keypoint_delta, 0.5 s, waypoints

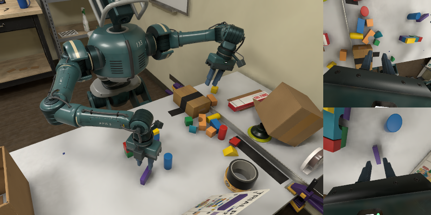R -59 656 490, 0 100 0, 92 0 -39, 33. L 212 502 794, -29 95 -11, -89 -31 -34, 28. Base. Camera 744, 0 63 78, 100 0 0

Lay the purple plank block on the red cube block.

R500564501502501500502499500 L500500500496499498504501502 B500500500
